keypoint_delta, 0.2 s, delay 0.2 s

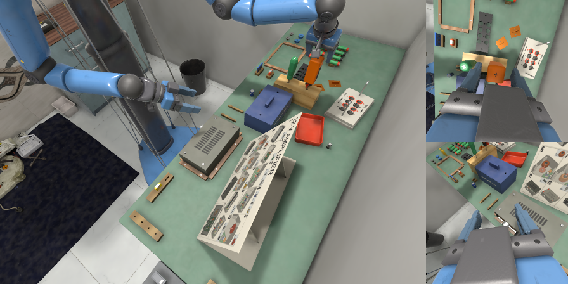R -124 589 567, 80 57 20, 24 0 -97, 76. L 341 542 714, 22 93 30, 80 0 -60, 66. Base. Camera 780, -8 83 55, 100 9 0

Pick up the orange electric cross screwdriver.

R500500500 L500550500500500500500500500 B500500500
